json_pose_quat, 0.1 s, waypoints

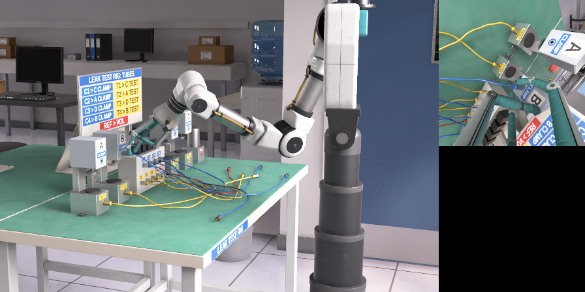R 638 -78 160, 66 -10 -74, 73 -12 67, 49, tips 0 53 154, 18 10 199, -17 10 200. Base. Camera -22 1854 562, 19 -96 -18, -98 -20 0
{"arm": {"position": [0.638, -0.078, 0.160], "rotation": [0.272, 0.709, 0.607, 0.234], "gripper": 0.049, "thumb": [0.000, 0.053, 0.154], "index": [0.018, 0.010, 0.199], "middle": [-0.017, 0.010, 0.200]}, "base": [0.000, 0.000, 0.000]}

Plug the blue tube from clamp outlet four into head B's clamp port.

{"arm": {"position": [0.638, -0.077, 0.161], "rotation": [0.272, 0.707, 0.609, 0.236], "gripper": 0.025, "index": [-0.001, 0.000, 0.195], "middle": [-0.001, 0.001, 0.196]}}
